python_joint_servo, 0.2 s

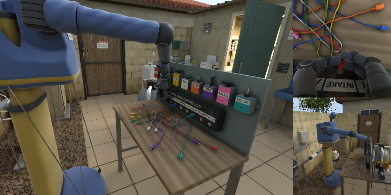R joints 85 11 -109 77 -69 -1 60, 821 40 96, 0 0 -100, -12 99 0, 2, tips 0 -16 159, 15 5 161, -15 13 161. Torso joints 867. Base. Camera 278 -1074 550, 31 89 -33, 94 -33 2
arm.servo_j([1.480, 0.198, -1.904, 1.345, -1.206, -0.014, 1.039])
arm.gripper.move(0.002)
arm.move_thumb(0.000, -0.016, 0.159)
arm.move_index(0.015, 0.005, 0.161)
arm.move_middle(-0.015, 0.013, 0.161)
torso.move(0.867)
base.move(0.000, 0.000, 0.000)

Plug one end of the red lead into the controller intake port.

arm.servo_j([1.480, 0.192, -1.904, 1.326, -1.206, -0.009, 1.027])
arm.gripper.move(0.000)
arm.move_thumb(0.000, 0.000, 0.150)
arm.move_index(0.015, -0.008, 0.153)
arm.move_middle(-0.015, -0.002, 0.153)
